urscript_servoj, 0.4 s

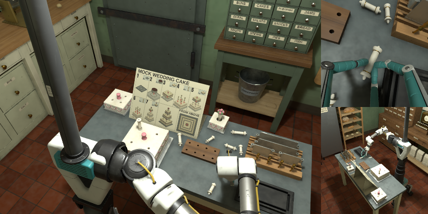R joints 107 121 -112 127 -117 56 -59, 372 -513 27, 48 -14 -86, -29 -96 0, 7, tips 0 -22 198, 4 1 199, -4 2 200. Torso joints 261. Base. Camera -327 -438 1098, 66 27 -70, 35 -94 -3
servoj([1.8706, 2.1074, -1.9464, 2.2222, -2.0435, 0.9832, -1.0345])
rq_move(244)
set_thumb([0.000, -0.022, 0.198])
set_index([0.004, 0.001, 0.199])
set_middle([-0.004, 0.002, 0.200])
set_torso([0.261])
set_base([0.000, 0.000, 0.0000])

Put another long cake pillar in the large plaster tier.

servoj([1.9254, 2.0392, -1.8206, 2.2724, -1.7583, 1.2116, -0.8638])
rq_move(226)
set_thumb([0.000, -0.007, 0.194])
set_index([-0.017, -0.010, 0.189])
set_middle([0.018, -0.011, 0.188])
set_torso([0.264])
